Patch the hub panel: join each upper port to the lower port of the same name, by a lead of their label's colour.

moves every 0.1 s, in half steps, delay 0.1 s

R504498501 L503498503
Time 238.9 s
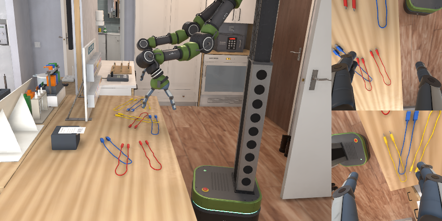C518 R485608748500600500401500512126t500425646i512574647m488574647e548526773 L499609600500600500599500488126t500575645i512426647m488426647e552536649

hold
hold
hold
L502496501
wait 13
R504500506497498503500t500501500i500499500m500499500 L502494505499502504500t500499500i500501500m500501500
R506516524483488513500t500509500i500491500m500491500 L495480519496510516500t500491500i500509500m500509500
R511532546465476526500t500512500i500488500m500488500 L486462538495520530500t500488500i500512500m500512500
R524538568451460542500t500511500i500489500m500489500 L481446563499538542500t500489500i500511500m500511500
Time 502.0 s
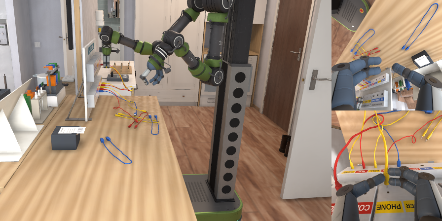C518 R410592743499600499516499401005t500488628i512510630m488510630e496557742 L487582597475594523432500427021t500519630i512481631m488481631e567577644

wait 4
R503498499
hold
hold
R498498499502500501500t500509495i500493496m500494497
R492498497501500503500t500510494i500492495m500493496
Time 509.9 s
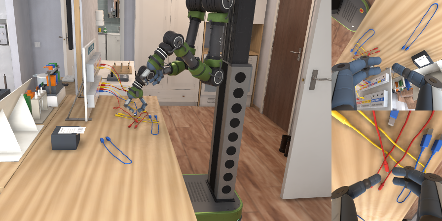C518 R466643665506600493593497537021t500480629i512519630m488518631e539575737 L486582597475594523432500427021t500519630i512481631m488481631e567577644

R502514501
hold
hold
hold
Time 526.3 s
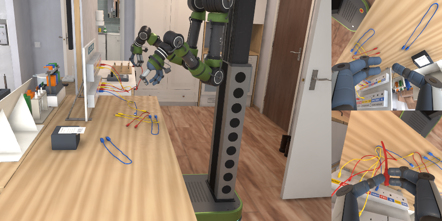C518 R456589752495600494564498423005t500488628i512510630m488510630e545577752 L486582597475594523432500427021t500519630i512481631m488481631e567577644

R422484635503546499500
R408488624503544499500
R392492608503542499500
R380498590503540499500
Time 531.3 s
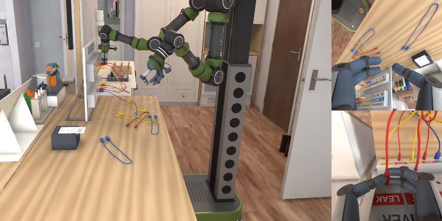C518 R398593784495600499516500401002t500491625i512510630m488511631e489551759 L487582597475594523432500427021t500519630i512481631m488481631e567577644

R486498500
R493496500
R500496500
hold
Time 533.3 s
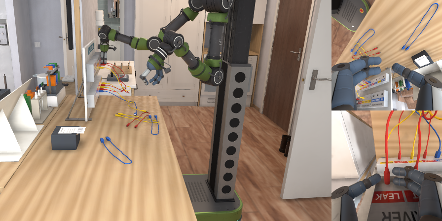C518 R398592784494600499517500401022t500480630i512519631m488519630e490552759 L486582597475594523432500427021t500519630i512481631m488481631e567577644

R589444492m500499500
R613446474499492502500
R629460451499478504500
R632478425498462506500
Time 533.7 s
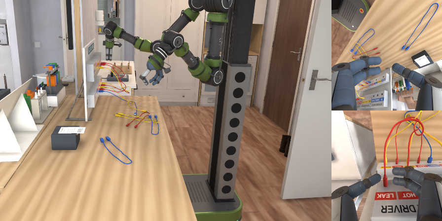C518 R409585783493600499517500401022t500480630i512519631m488519631e497558758 L486582597475594523432500427021t500519630i512481631m488481631e567577644

R627498400497450508500
R618512384495440511500
R608524375492432512500
R603528371491426513500
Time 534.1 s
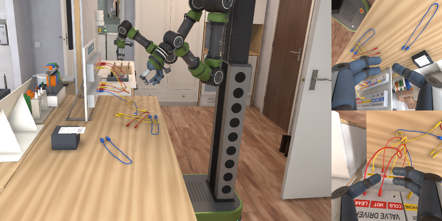C518 R430584766489599495544501410022t500480630i512519631m488519631e523572753 L487582597475594523432500427021t500519630i512481631m488481631e567577644

R598530368489424512500
R595532369488424511500
R593534367486424510500
R590534368486428507500
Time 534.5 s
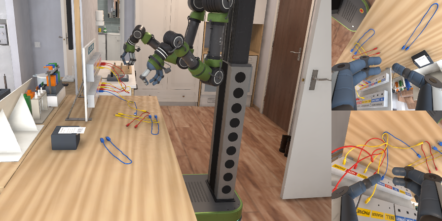C518 R444588748486598486573501432022t500480630i512519631m488519631e539576751 L486582597475594523432500427021t500519630i512481631m488481631e567577644

R588534369486434507500
R583532375487444506500
R575530387488454504500
R563526405492466502500
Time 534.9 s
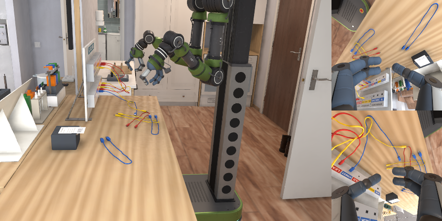C518 R457593727489596476593501463022t500480630i512519631m488519631e555577753 L486582597475594523432500427021t500519630i512481631m488481631e567577644

R550520425
R537514448496490499500
hold
hold
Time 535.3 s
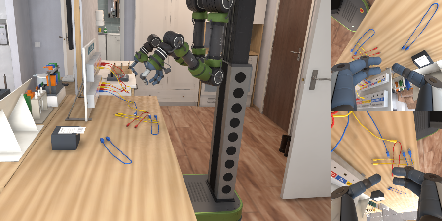C518 R466597713492595471597501476022t500480630i512519631m488519631e561577756 L486582597475594523432500427021t500519630i512481631m488481631e567577644

R505500496
hold
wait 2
R502504501 L502504501
R502516501e500518500 L502516501e500518500
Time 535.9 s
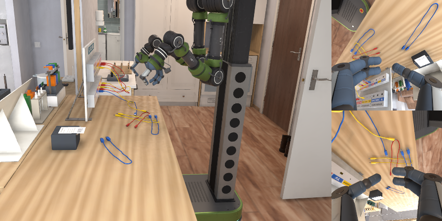C518 R467597712493595470597500477022t500480630i512519631m488519631e562577756 L486582597475594523432500427021t500519630i512481631m488481631e567577644

R503536502e500536500 L502534501e500536500
R503552502e502550501 L502552501e502550501
R502562501e503554502 L502562501e503556502
R502564501e503556502 L502562501e505556503
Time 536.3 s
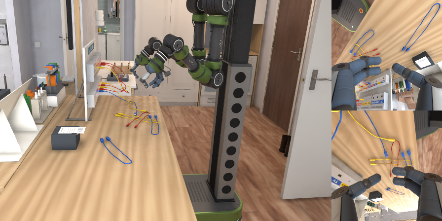C518 R467602712493595470597500477022t500480630i512519631m488519631e562581757 L486586597475594523432500427021t500519630i512481631m488481631e567581644

R502556501e500556500 L503554502e500556500
R502538501e497550498 L503538502e495550497
hold
hold
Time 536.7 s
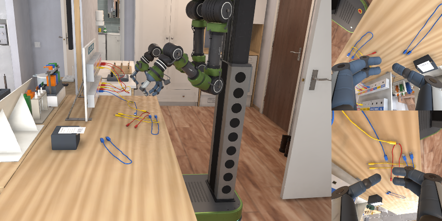C518 R467612712493595470597500477022t500480630i512519631m488519631e562590757 L486596597475594523432500427021t500519630i512481631m488481631e568590644

hold
hold
hold
R504508476
R504516450
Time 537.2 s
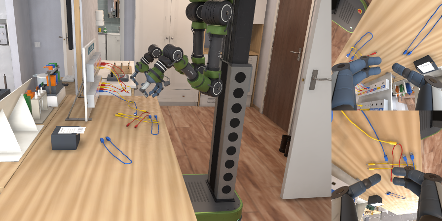C518 R467612712493595470597500477022t500480630i512519631m488519631e562592757 L486597597475594523432500427021t500519630i512481631m488481631e567592644

R504526418503500499500
R505534395507500497500
R504538375509500497500
R506542362512498496500
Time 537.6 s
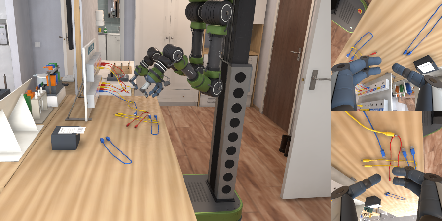C518 R468617699494596472597500477022t500480630i512519631m488519631e558592755 L486597597475594523432500427021t500519630i512481631m488481631e567592644

R507546353515498496500 L503498499
R507548349516498494500
R507548349516500494500
R506550350515500496500
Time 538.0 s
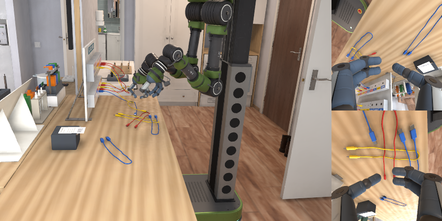C518 R468624676497598481597499478022t500480630i512519631m488519631e546591745 L486597597475594523432500427021t500519630i512481631m488481631e567592644

R507552356513500494500
R508556366511500495500
R507562389508500496500
R505568417506500499500
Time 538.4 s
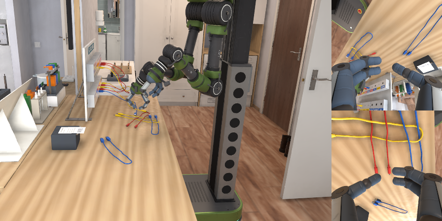C518 R469633653500599488597497477022t500480630i512519631m488519631e536587728 L487597597475594523432500427021t500519630i512481631m488481631e567592644

R504564450
R504552476
R503536492
R501522498
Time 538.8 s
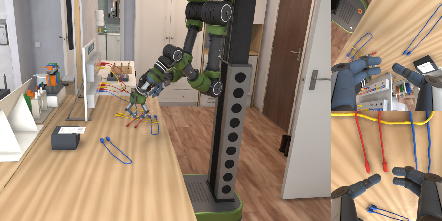C518 R469643644500600491597498477022t500480630i512519631m488519631e532583719 L487597597475594523432500427021t500519630i512481631m488481631e567592644

R502512501
R502506501
hold
hold
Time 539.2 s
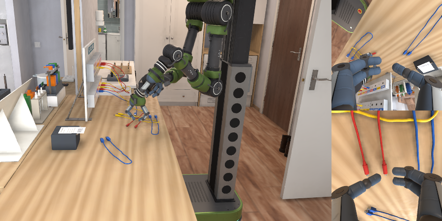C518 R469646644500600490597498477022t500480630i512519631m488519631e532583719 L487597597475594523432500427021t500519630i512481631m488481631e567592644

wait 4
R502498504
hold
hold
R501498503
hold
hold
R499520502500498500500
R496540502498496499500
R496550502
